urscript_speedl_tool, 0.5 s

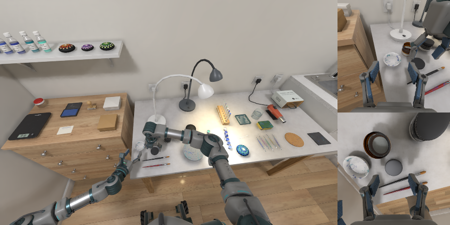R -97 787 385, 0 100 0, 98 0 -20, 72. L -214 766 346, 22 37 90, 97 0 -23, 72. Camera 848, 0 75 66, 100 0 0

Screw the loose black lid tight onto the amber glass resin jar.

speedl(in_tool([0.013, 0.004, 0.037, 0.00, 0.00, 0.00]), a=5) # right
rq_move(64) # right
speedl(in_tool([0.000, 0.000, 0.000, 0.00, 0.00, 0.00]), a=5) # left
rq_move(64) # left
